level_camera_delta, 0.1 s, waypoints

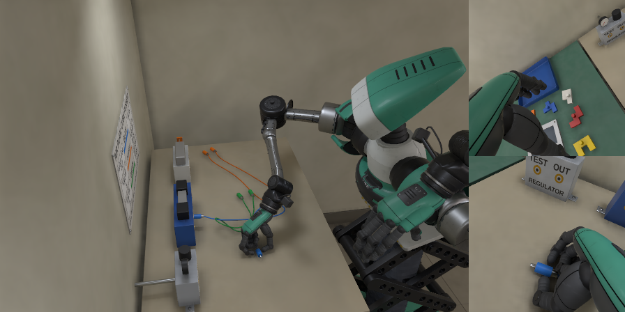R 47 940 890, 12 90 -41, -96 0 -28, 12, tips 18 28 106, 18 66 108, 6 44 74, -10 40 66, -21 39 59. L 273 561 558, 0 100 0, 97 0 23, 96, tips 15 12 123, 21 -106 124, 4 -106 125, -13 -107 122, -28 -104 102. Base. Camera 939, -2 54 84, 100 3 0

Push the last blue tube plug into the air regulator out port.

R500503500500501500499t500500500m500500499r500500500l500500500 L500500500 B500500500
